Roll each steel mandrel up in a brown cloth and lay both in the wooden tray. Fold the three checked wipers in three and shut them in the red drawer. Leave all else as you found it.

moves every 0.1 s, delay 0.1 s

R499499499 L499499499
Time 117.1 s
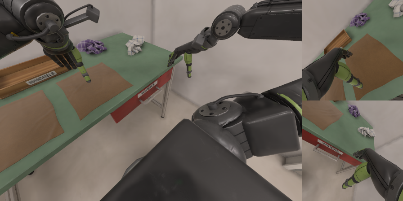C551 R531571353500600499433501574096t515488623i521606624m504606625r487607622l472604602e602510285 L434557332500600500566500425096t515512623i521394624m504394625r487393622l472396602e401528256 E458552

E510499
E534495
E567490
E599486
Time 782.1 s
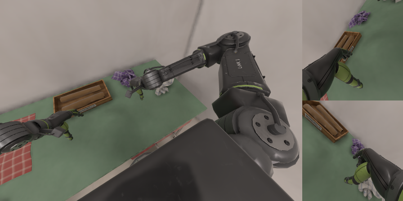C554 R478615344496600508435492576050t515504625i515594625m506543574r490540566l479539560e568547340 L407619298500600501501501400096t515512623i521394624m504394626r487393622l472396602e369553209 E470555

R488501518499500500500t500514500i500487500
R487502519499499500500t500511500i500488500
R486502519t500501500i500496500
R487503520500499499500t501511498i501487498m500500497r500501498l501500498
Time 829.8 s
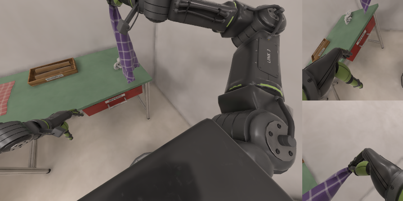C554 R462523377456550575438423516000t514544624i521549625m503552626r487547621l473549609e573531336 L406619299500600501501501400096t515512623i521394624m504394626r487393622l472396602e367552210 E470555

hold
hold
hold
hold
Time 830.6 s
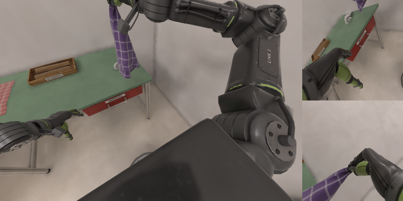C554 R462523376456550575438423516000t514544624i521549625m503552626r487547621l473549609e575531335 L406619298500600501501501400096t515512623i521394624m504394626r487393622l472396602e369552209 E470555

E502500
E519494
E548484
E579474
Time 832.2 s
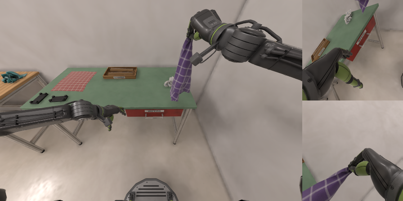C544 R538527373500550587455423545000t514544624i521549625m503552626r487547621l473549609e615534281 L451622333500600500450500413096t515512623i521394624m504394626r487393622l472396602e373555275 E500545

hold
hold
hold
hold
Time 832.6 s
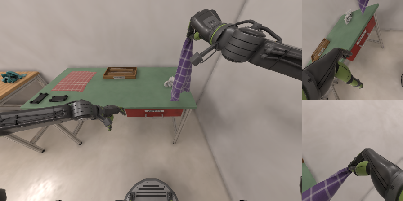C544 R538527373500550587455423545000t514544624i521549625m503552626r487547621l473549609e615534281 L451622333500600500450500413096t515512623i521394624m504394626r487393622l472396602e373555275 E500545

hold
hold
hold
hold
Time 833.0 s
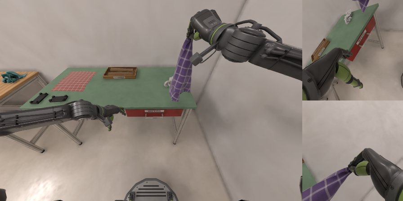C544 R538527373500550587455423545000t514544624i521549625m503552626r487547621l473549609e615534281 L451622333500600500450500413096t515512623i521394624m504394626r487393622l472396602e373555275 E500545

hold
hold
hold
hold
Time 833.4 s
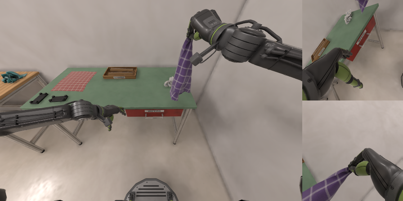C544 R538527373500550587455423545000t514544624i521549625m503552626r487547621l473549609e615534281 L451622333500600500450500413096t515512623i521394624m504394626r487393622l472396602e373555275 E500545

hold
hold
hold
hold
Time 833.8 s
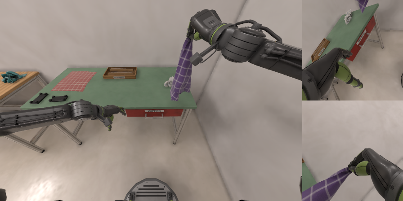C544 R538527373500550587455423545000t514544624i521549625m503552626r487547621l473549609e615534281 L451622333500600500450500413096t515512623i521394624m504394626r487393622l472396602e373555275 E500545

hold
hold
hold
hold
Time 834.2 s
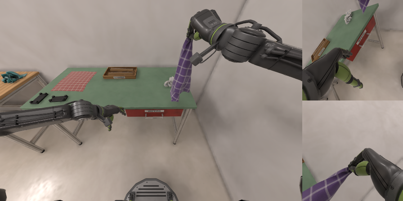C544 R538527373500550587455423545000t514544624i521549625m503552626r487547621l473549609e615534281 L451622333500600500450500413096t515512623i521394624m504394626r487393622l472396602e373555275 E500545

hold
hold
hold
hold
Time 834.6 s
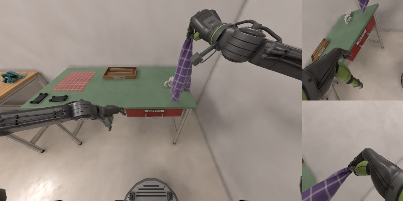C544 R538527373500550587455423545000t514544624i521549625m503552626r487547621l473549609e615534281 L451622333500600500450500413096t515512623i521394624m504394626r487393622l472396602e373555275 E500545

hold
hold
hold
hold
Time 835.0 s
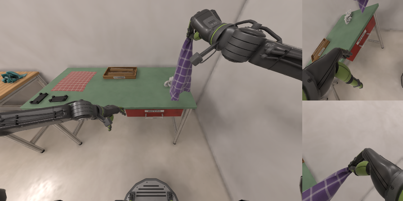C544 R538527373500550587455423545000t514544624i521549625m503552626r487547621l473549609e615534281 L451622333500600500450500413096t515512623i521394624m504394626r487393622l472396602e373555275 E500545

hold
hold
hold
hold
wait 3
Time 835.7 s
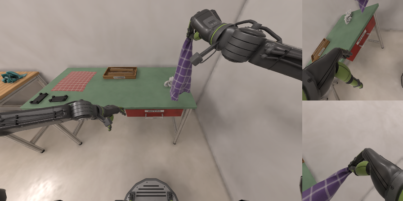C544 R538527373500550587455423545000t514544624i521549625m503552626r487547621l473549609e615534281 L451622333500600500450500413096t515512623i521394624m504394626r487393622l472396602e373555275 E500545

hold
hold
hold
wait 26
L508500503504498500500t500490502i500508502m500506500r500506500l500504503
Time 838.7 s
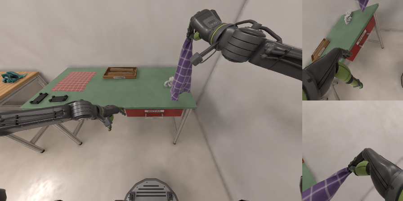C544 R538527373500550587455423545000t514544624i521549625m503552626r487547621l473549609e615534281 L451622333500600500450500413096t515512623i521394624m504394626r487393622l472396602e373555275 E500545

L516504507507496499500t500483502i500516502m500512500r500512500l500509505
L522508509509495499500t500485501i500514501m500511500r500511500
L524511510510494499500t500490500i500509500m500511500r500511500l501507503
L526512510511494499500t500491499i500508499m500512499r500511500l501508503
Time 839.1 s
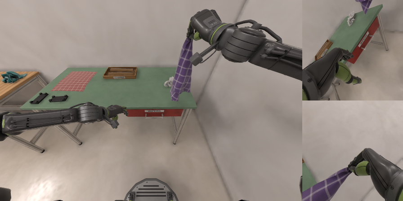C544 R538526373500550587455423545000t514544624i521549625m503552626r487547621l473549609e615534281 L457624336501600509455508411075t515497625i521409626m504404625r488404622l472403606e377558280 E500545

L527514511512493498500t500489500i500509500m500512500r500511500l500508502
R500498498 L528516512513493498500t500489500i500510500m500512500r500511500l500515501
L529518512514493498500t500497500i500501500m500501500r500506500l500508500e529532521
L529519513514493498500t501488498i500506499m500502499r500506500l500506500
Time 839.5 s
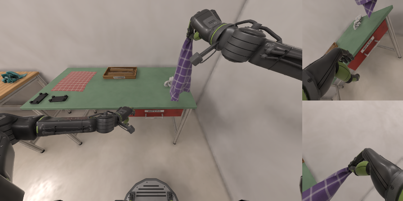C544 R538526373500550587455423545000t514544624i521549625m503552626r487547621l473549609e615534280 L469630342502597526464525410050t515485625i521420626m504419625r488418622l473416609e386570289 E500545

L529520513514492498500t500499500i500502500m500501500l500502500
L529521513514492498500t501490498i500509499m500506499
L529522513514493498500t500503501i500501500m500504501
L528523513514493497500t500495499i500504499m500501500e540532505
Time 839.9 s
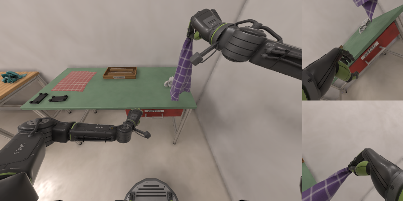C544 R538526373500550587455423545000t514544624i521549625m503552626r487547621l473549609e615534280 L480638348502590543475542413042t515479624i521423625m504421625r488424622l473422609e401586295 E500545

L526524512514494496500t499505501i500498501m500501501e540530502
L525524511513494495500e539529498
L523525510512495495500i500498500m500501500e540527495
L521524510512495496500t500502500e540524494
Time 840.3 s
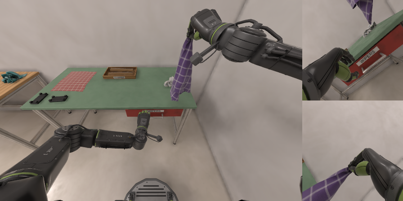C544 R538526373500550587455423545000t514544624i521549625m503552626r487547621l473549609e615534280 L494649355501579562488561422039t515480624i521425626m504425626r488424622l473422609e418600296 E500545

L519522509511495497500e541521493
L517520508510496497500
L514517507508497497500
L508510503505498498500
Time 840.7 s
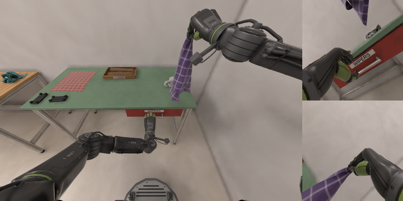C544 R538526373500550587455423545000t514544624i521549625m503552626r487547621l473549609e615534280 L503659360500567574497574433041t515481624i521425625m504425625r488424622l473422609e435609292 E500545

L502503500
hold
hold
hold
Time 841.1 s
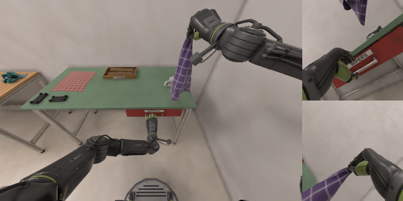C544 R538526373500550587455423545000t514544624i521549625m503552626r487547621l473549609e614533280 L505662361500564577499577436041t515482624i521425625m504425625r488424622l473422609e440611291 E500545

hold
L499498500
hold
hold
L499499500
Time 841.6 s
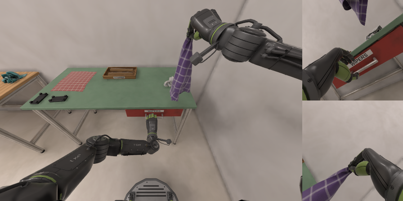C544 R538526373500550587455423545000t514544624i521549625m503552626r487547621l473549609e614534280 L505662361500564577499577436041t515482624i521425625m504425625r488424622l473422609e440611291 E500545

hold
hold
L500502503
L500507508
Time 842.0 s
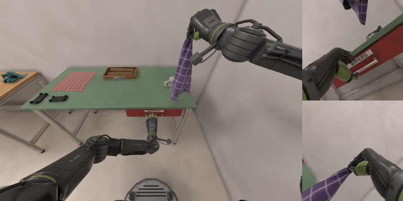C544 R538526373500550587455423545000t514544624i521549625m503552626r487547621l473549609e614534280 L505662362500564577499577436041t515482624i521425625m504425625r488424622l473422609e440611291 E500545

L500510512
L500511513
L501512513
L501511513
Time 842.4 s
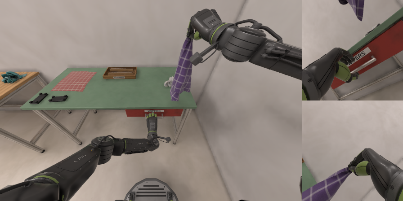C544 R538526373500550587455423545000t514544624i521549625m503552626r487547621l473549609e614534280 L505666367500564577499577436041t515482624i521425625m504425625r488424622l473422609e445612290 E500545

L501510512e520503493
L500508510e518505491
L499505504
L499500500
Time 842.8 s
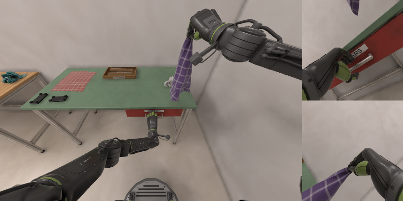C544 R538526373500550587455423545000t514544624i521549625m503552626r487547621l473549609e614534280 L506672373500564577499577436041t515482624i521425625m504425625r488424622l473422609e453613287 E500545

hold
hold
Lt500497500i500503500m500503500r500504500l500504500
Lt500495500i500504500m500505500r500506500l500505500
Li500504500m500505500r500506500l500505500
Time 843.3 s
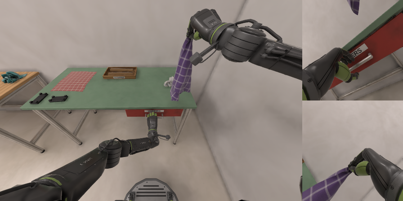C544 R538526373500550587455423545000t514544624i521549625m503552626r487547621l473549609e614534280 L506672373500564577499577436040t515481624i521426625m504426625r488425622l473423609e454613287 E500545

Lt500496500i500504500m500505500r500506500l500505500
Lt500496500i500504500m500505500r500506500l500505500
L499499499t500496500i500504500m500505500r500506500l500505500
Lt500496500i500504500m500505500r500506500l500505500
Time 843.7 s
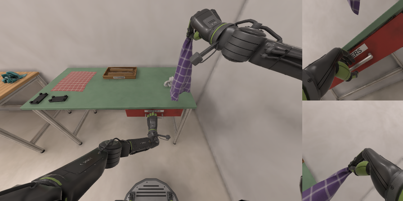C544 R538526373500550587455423545000t514544624i521549625m503552626r487547621l473549609e614534280 L506672373500564577499577436028t515475624i521431625m504432625r488433622l472430609e454613287 E500545

Lt500496500i500504500m500505500r500506500l500505500
Lt500496500i500504500m500505500r500506499l500505500
Lt500496500i500504500m500505500r500506499l500505500
Lt500496500i500504500m500505500r500506500l500505500
